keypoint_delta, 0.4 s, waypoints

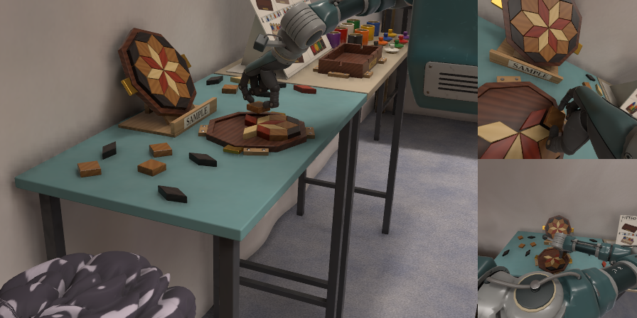R 48 441 1344, -1 100 -2, -68 0 74, 20, tips 17 22 107, 17 69 108, 6 45 63, -10 42 56, -22 42 51. Base. Camera 479, 0 39 92, 100 -1 0

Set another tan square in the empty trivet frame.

R500507500490500511510500489t500506498i501492497m500499501r500500500l500500500 B500500500
